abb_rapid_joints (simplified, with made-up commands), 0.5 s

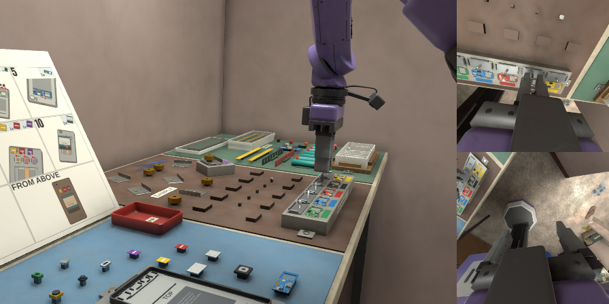R joints 151 68 69 122 1 -139 109, 337 -257 308, 0 0 -100, 0 -100 0, 94. L joints 129 -1 39 88 -18 -63 102, 501 10 62, 0 0 -100, 56 -83 0, 14. Torso joints 687. Base. Camera -70 591 252, 83 -52 -21, -52 -85 3
T_ROB_R: MoveAbsJ [150.8,67.7,69.1,121.9,1.4,-138.9,109.4], v10, fine, tool0;
T_ROB_R: g_MoveTo 94.0;
T_ROB_L: MoveAbsJ [129.4,-1.2,39.0,87.8,-18.5,-63.5,101.8], v10, fine, tool0;
T_ROB_L: g_MoveTo 13.5;
Set_torso [687.2];
Set_base [0.0,0.0,0.0];

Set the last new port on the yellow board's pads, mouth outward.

T_ROB_R: MoveAbsJ [150.7,67.8,69.1,122.0,1.3,-138.9,109.4], v10, fine, tool0;
T_ROB_L: MoveAbsJ [113.9,-1.8,38.0,58.5,-15.3,-77.5,92.1], v300, fine, tool0;
T_ROB_L: g_MoveTo 18.6;
